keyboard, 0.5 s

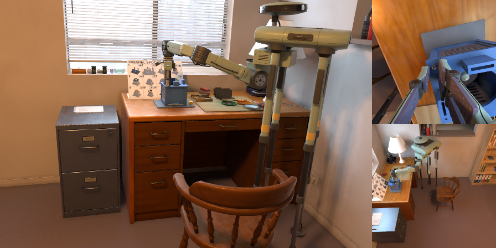R -103 410 2145, 0 100 0, -5 0 100, 16. Base. Camera 576, 1 31 95, 100 -5 0

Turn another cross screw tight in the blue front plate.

> a5 w5 q64
